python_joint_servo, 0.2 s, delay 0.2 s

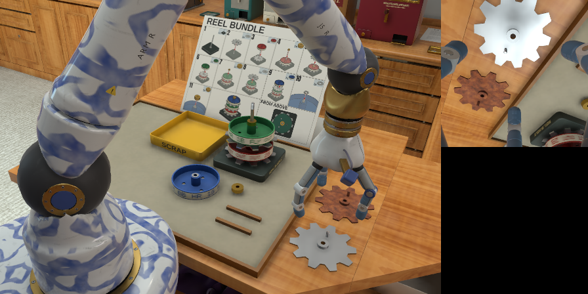R joints 38 25 7 111 -4 45 -122, 421 -227 100, 0 0 -100, -6 100 0, 106, tips 0 -61 147, 53 30 147, -53 30 147. Torso joints 565. Base. Camera -165 -411 572, 69 50 -53, 59 -80 1
arm.servo_j([0.669, 0.432, 0.129, 1.930, -0.072, 0.786, -2.134])
arm.gripper.move(0.106)
arm.move_thumb(0.000, -0.061, 0.147)
arm.move_index(0.053, 0.030, 0.147)
arm.move_middle(-0.053, 0.030, 0.147)
torso.move(0.565)
base.move(0.000, 0.000, 0.000)

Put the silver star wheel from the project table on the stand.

arm.servo_j([0.716, 0.507, 0.116, 1.951, -0.086, 0.683, -2.219])
arm.move_thumb(0.000, -0.061, 0.146)
arm.move_middle(-0.053, 0.031, 0.147)
torso.move(0.564)
